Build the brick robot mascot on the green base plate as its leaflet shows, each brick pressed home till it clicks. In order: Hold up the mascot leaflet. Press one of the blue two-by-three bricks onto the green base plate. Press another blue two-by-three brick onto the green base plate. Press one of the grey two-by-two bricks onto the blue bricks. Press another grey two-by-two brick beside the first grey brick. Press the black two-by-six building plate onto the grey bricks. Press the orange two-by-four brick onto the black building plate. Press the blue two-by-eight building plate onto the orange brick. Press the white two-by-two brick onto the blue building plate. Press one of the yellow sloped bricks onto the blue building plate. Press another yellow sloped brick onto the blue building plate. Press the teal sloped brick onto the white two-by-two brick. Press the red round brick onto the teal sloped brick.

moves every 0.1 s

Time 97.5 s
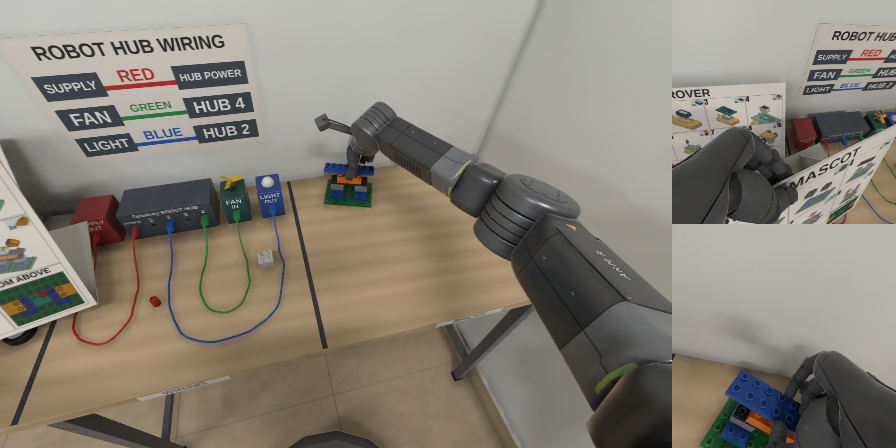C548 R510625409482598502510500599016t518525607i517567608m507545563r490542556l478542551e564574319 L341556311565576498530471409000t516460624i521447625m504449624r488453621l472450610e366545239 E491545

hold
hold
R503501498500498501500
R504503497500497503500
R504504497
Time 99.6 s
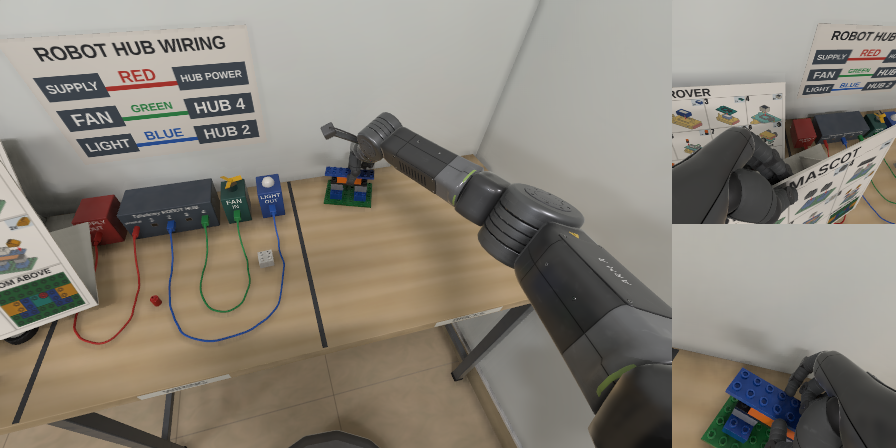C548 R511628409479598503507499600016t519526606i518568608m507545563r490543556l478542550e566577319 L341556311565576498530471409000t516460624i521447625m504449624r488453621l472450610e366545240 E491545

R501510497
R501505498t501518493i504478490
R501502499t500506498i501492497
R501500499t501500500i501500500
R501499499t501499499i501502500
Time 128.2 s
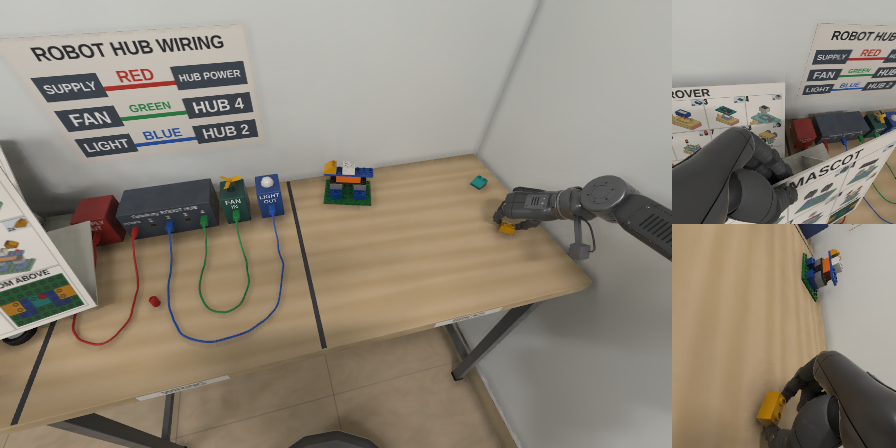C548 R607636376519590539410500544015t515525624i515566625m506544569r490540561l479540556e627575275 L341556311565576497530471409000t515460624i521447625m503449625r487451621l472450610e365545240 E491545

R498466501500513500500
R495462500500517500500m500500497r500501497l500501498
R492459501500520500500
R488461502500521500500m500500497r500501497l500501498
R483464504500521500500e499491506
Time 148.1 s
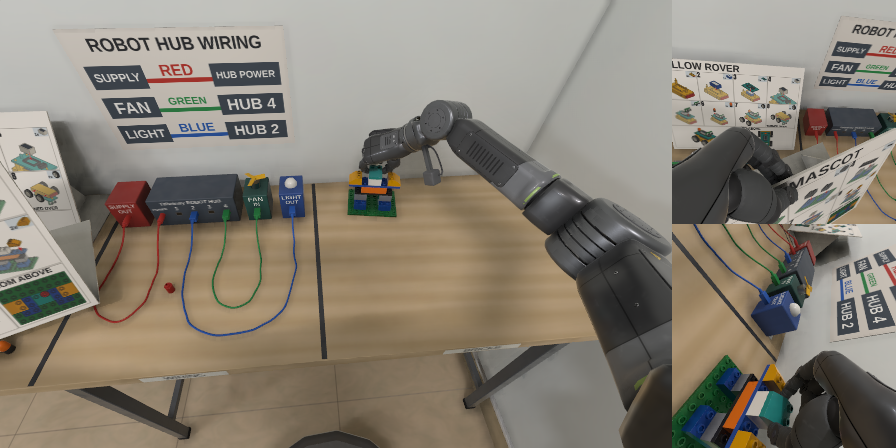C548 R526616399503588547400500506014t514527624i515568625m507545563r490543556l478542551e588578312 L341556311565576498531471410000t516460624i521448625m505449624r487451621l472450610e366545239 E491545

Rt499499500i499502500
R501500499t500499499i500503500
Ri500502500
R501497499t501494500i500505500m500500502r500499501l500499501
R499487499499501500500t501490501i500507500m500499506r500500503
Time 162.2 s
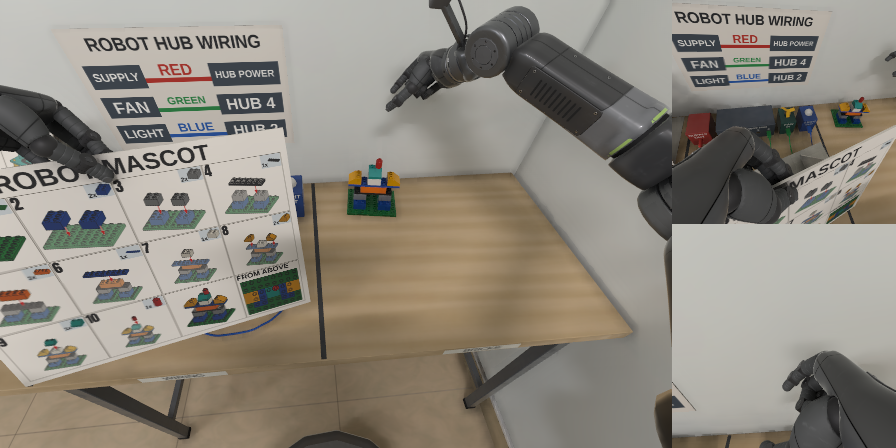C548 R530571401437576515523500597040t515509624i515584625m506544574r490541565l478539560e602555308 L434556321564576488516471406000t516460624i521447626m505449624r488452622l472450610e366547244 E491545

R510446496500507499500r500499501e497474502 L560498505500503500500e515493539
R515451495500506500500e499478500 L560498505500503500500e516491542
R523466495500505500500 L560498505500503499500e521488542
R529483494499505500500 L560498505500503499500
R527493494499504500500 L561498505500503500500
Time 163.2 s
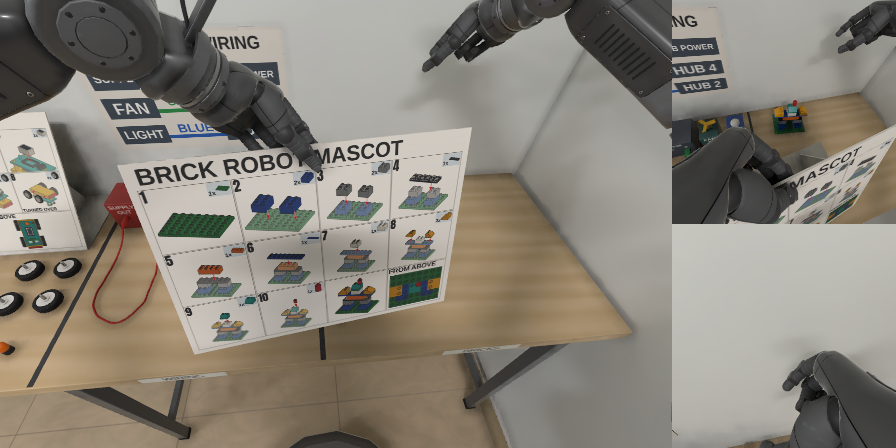C548 R544551398440576523536500593040t515509624i515584625m506544574r490540566l478539560e606546304 L496556327563575480505471405000t516460624i521447626m505449624r488452622l472450610e394536284 E491545

R499499499 L559499504500503500500e548489530
L559498505
L558498505500502499500
L558498505500503499500
L557499505500503499500
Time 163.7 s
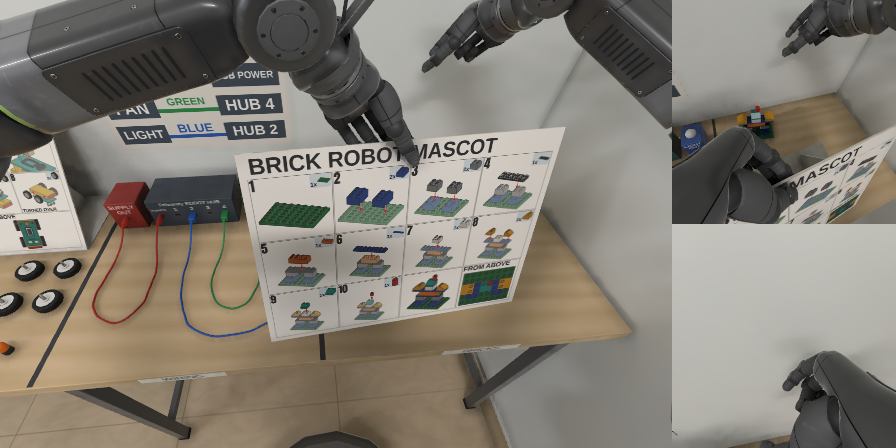C548 R544552398440576523536500593040t515509624i515584625m506544574r490540566l478539560e606546304 L526556330562575477500470404000t516460624i521447626m505449624r488452622l472450610e419532298 E491545

L557501505501503500500e555495512
L555508505501503500500e552497508
L550517504501503499500e545493503
L535527503500502499500e530497501
L519532502500501499500e518504502
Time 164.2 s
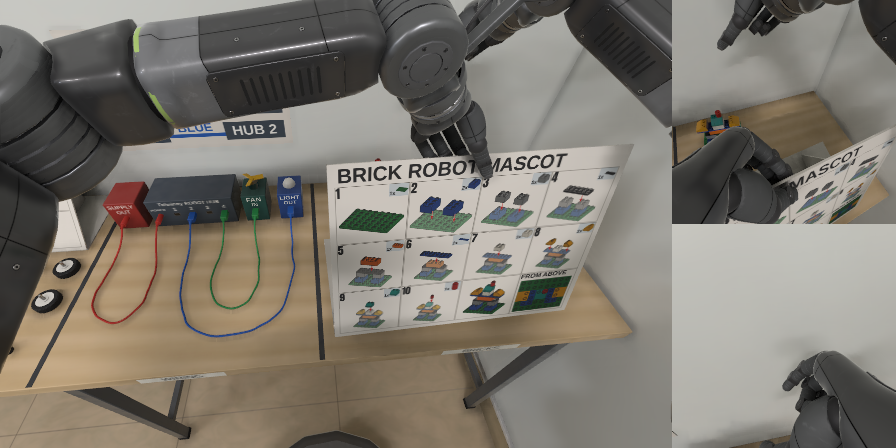C548 R544551398440576523536500593040t515509624i515584625m506544574r490540566l478539560e605546304 L550565333560575474495471404000t516460624i521447626m505449624r488452622l472450610e442530301 E491545

L506530501
L499524500
L498518499
L498516499500500500500
L499513503
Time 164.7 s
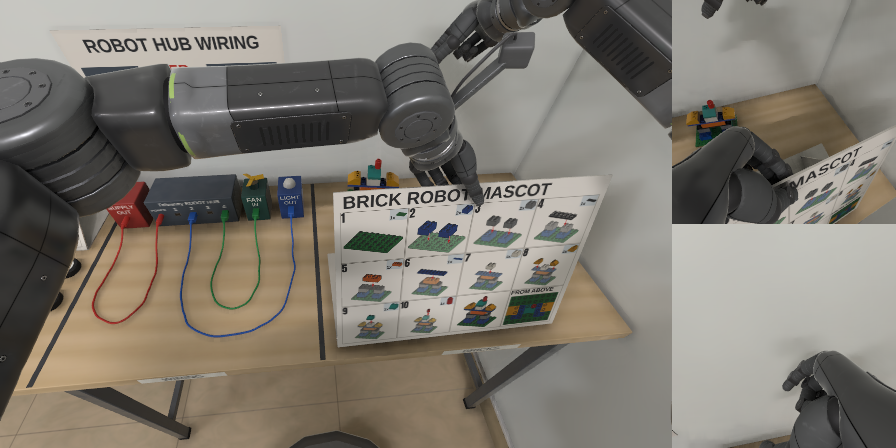C548 R544552398440576523536500593040t515509624i515584625m506544574r490540566l478539560e606546304 L552577333561575474495471404000t516460624i521447626m505449624r488452621l472450610e443535302 E491545

L498509508
L497507513
L497507514t504463478m500510494
L497507513
L498506512
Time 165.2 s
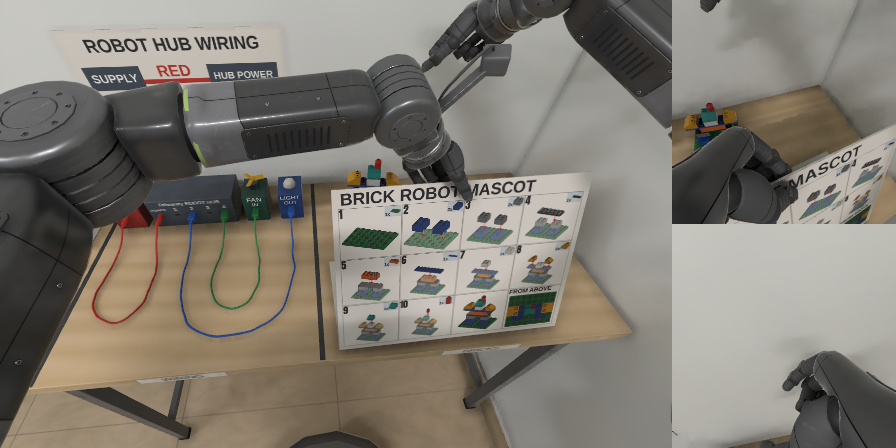C548 R544552398440576523536500593040t515509624i515584625m506544574r490540566l478539560e606546304 L551581340561575474495471405000t516459624i521446626m502450624r488453621l472450610e444540303 E491545

L498504509t503463479i497524487m502507496
L499502505
L498500502
hold
Lt502464479m501509495r500504498
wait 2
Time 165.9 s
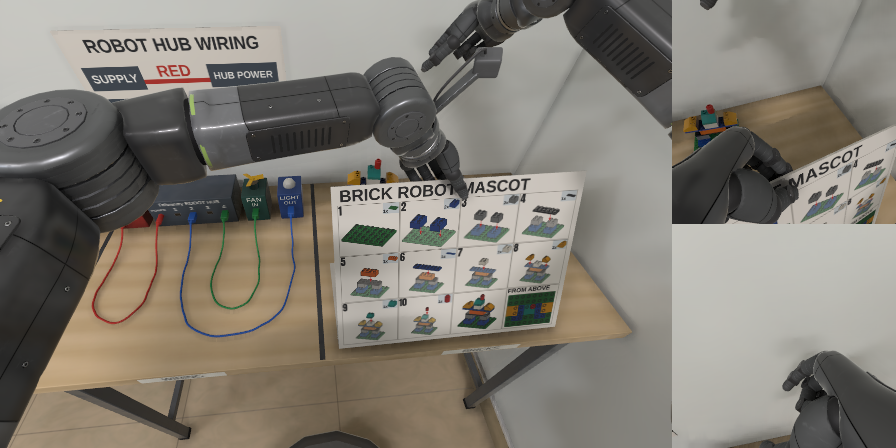C548 R544551398440576523536500593040t515509624i515584625m506544574r490540566l478539560e606546304 L550582343561575474495471405000t517459624i522446626m504450624r488453621l472450610e445541304 E491545

hold
hold
R497498498
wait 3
L500499499t500477489i498515493m500505497r501503499
Lt500496499i500503499m500501500r500501500
R499499498 Lt500501500i500499500m500499500r500499500l500499500
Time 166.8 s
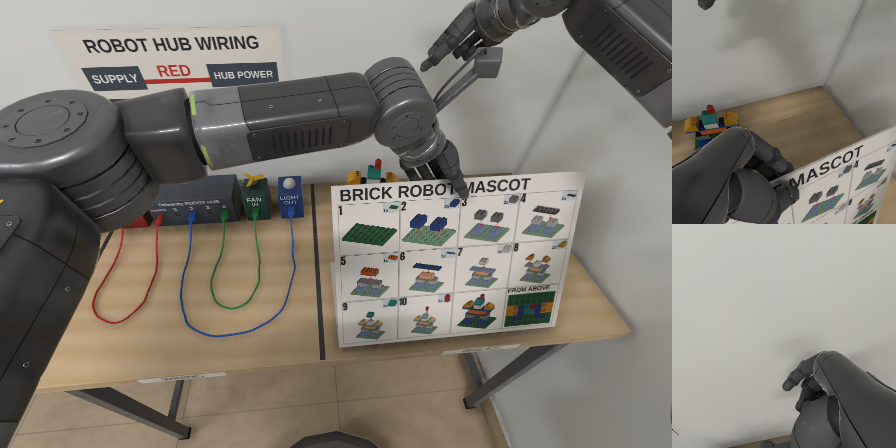C548 R543551398440576523536500593040t515509624i515584625m506544574r490540566l478539560e606546304 L550582343561575474495471404000t518460624i524445626m504449624r488453622l472450610e445541304 E491545

Lt499501500i499499500m500498500r500498500l500498500
Lt499501500i499498500m500498500r500497500l500497500
L499499498t499502500i500498500m500497500r500497500l500496500
Lt499507500i500492499m500491500r500489500l500489500
Lt498514500i499485499m500486501r500484501l500485500
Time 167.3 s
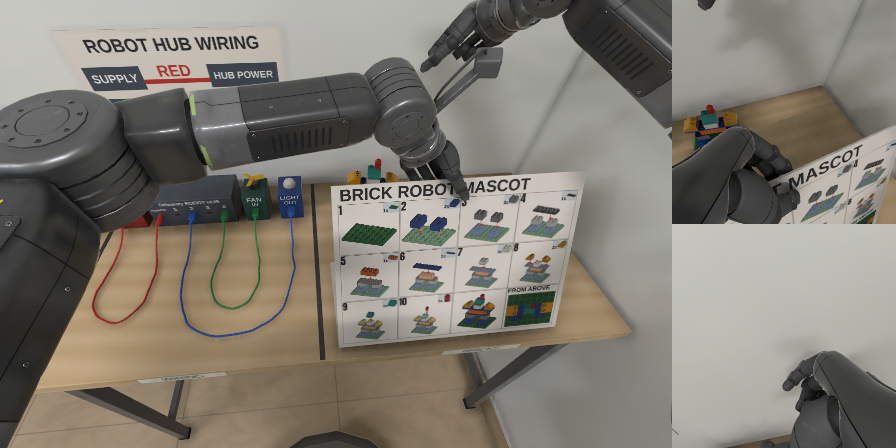C548 R543552398440576523536500593040t515509624i515584625m506544574r490540566l478539560e606546304 L550582343561575474495471404005t517464624i523442626m504445624r488448621l472445610e445542304 E491545

Lt498517500i499484499m500485500r500481501l500483500
Lt499515500i499486500m500484501r500481500l500486500
Li499493500l501488500
Ll500492500
hold
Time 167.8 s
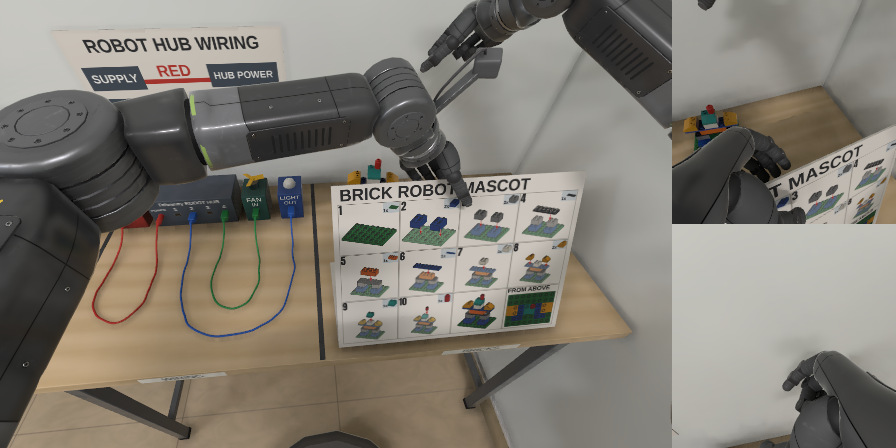C548 R543552398440576523536500593040t515509624i515584625m506544574r490540566l478539560e606546304 L550582343561575474495471404043t515482624i521424625m504424625r488424622l472422610e445542304 E491545

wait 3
L499498499
L499497499
L499495500
L499492502
L499487505e505493499
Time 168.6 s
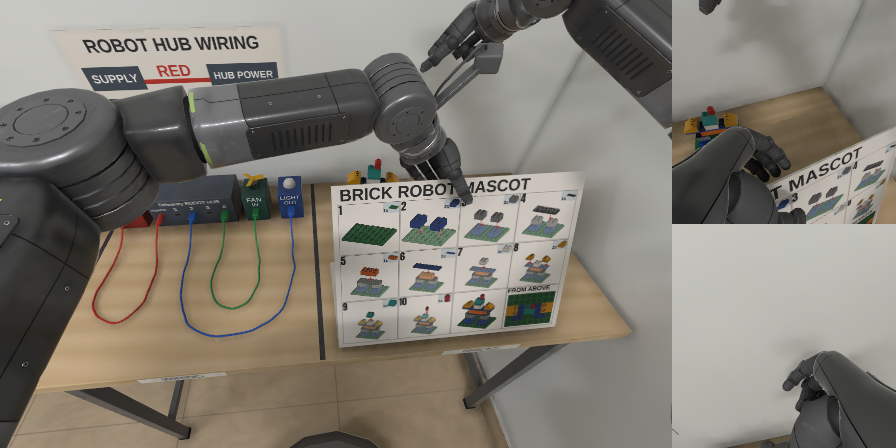C548 R543551398440576523536500593040t515509624i515584625m506544574r490540566l478539560e606546304 L550581343561575474495471404044t515483624i521424625m504424625r488423622l472422610e445541304 E491545

L498481508e507491499
L498476511e507490498
L498473512
L496472509
L493472500
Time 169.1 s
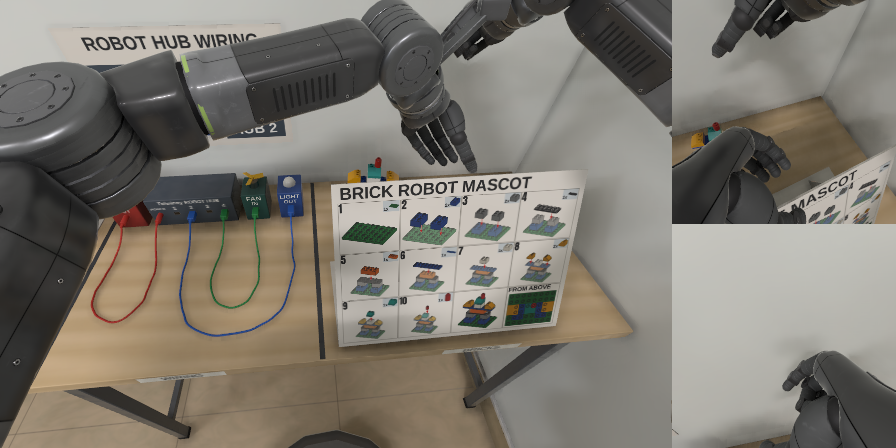C548 R543551397440576523536500593040t515509624i515584625m506544574r490540566l478539560e606546304 L550569349560575474495471405044t515483624i521424625m504424625r488423622l472422610e448536302 E491545

L488475489
L482478480
L478484475
L477489474
R499499499 L480493477e476491495
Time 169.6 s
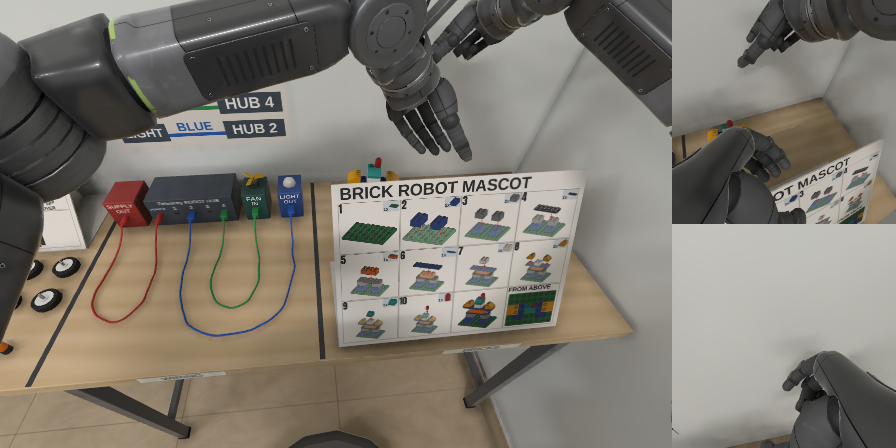C548 R543551397440576523536500593040t515509624i515584625m506544574r490540566l478539560e606546304 L543560341561575474495471404044t515483624i521424625m504424625r488423622l472422610e437530301 E491545

L485495483500501500500
L491497489
L495499493
L498499497
hold
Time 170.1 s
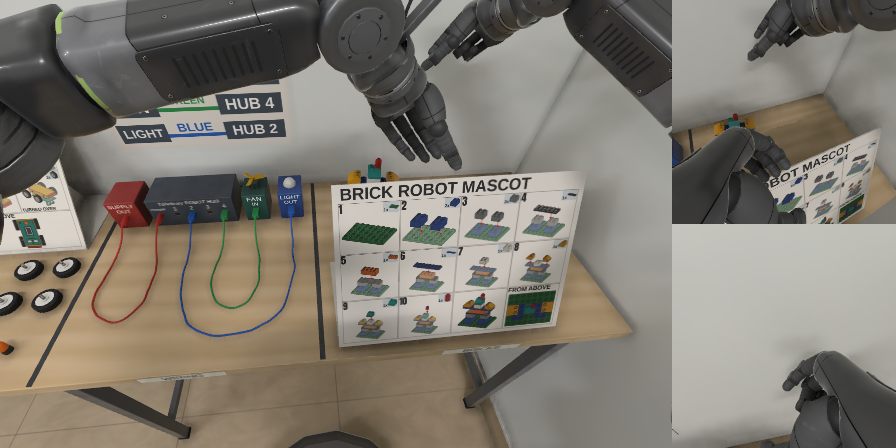C548 R543551398440576523536500593040t515509624i515584625m506544574r490540566l478539560e606546304 L537559336561575474494471404044t515483624i521424625m504424625r488423622l472422610e432528300 E491545

hold
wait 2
L498499498
hold
hold
L498499499
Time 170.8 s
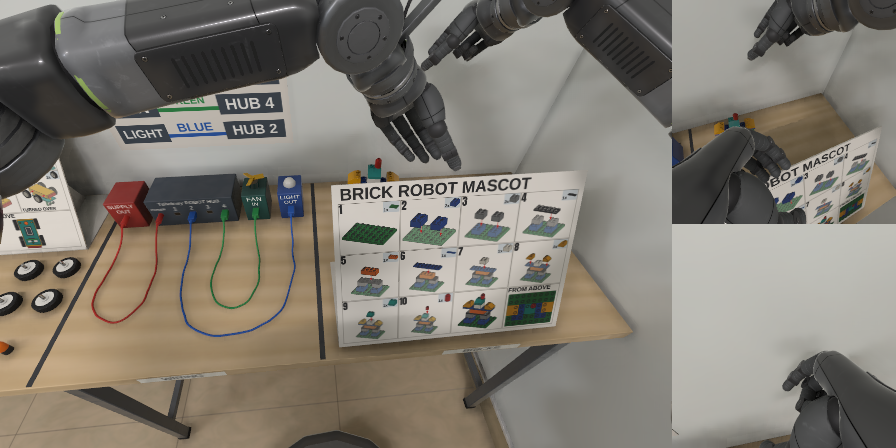C548 R543551398440576523536500593040t515509624i515584625m506544574r490540566l478539560e606546304 L537559335560575474494471404044t515483624i521424625m504424625r488423622l472422610e431528300 E491545

hold
hold
hold
hold
hold
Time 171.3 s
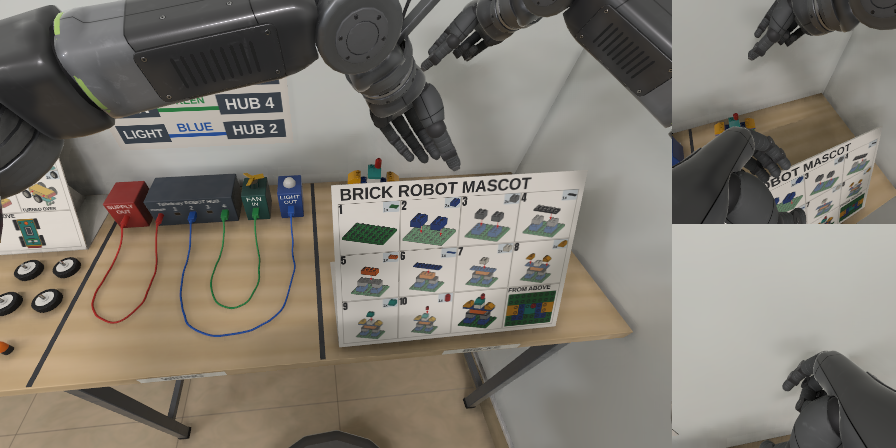C548 R543551398440576523536500593040t515509624i515584625m506544574r490540566l478539560e606546304 L537560335560575474494471404044t515483624i521424625m504424625r488423622l472422610e431529300 E491545

done
